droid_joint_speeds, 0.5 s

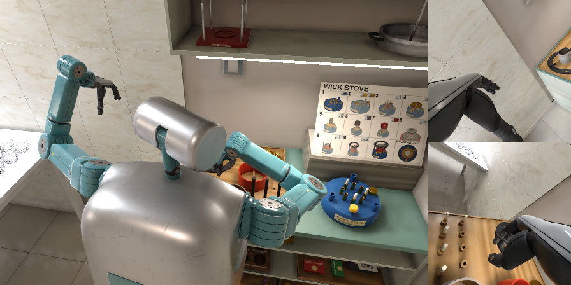R joints 69 24 -63 122 52 -85 32, 419 5 133, 0 -1 -100, 62 79 0, 20, tips 15 29 124, 24 64 125, 6 64 125. L joints 68 67 -3 107 73 -116 18, 432 449 357, 0 0 -100, -100 0 0, 96, tips 15 12 123, 21 -106 124, 4 -106 125. Torso joints 271. Base. Camera -368 -271 940, 74 26 -62, 32 -95 -2

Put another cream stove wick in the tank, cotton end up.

[-0.09, -0.59, -0.35, -0.26, -0.46, -0.06, 0.31, 0.79, 0.000, 0.000, 0.000, 0.000, 0.000, 0.000, 0.000, 0.000, 0.000, 0.01, 0.00, 0.00, 0.00, 0.00, 0.00, 0.00, 0.00, 0.000, 0.000, 0.000, 0.000, 0.000, 0.000, 0.000, 0.000, 0.000, 0.000, 0.000, 0.000, 0.000]
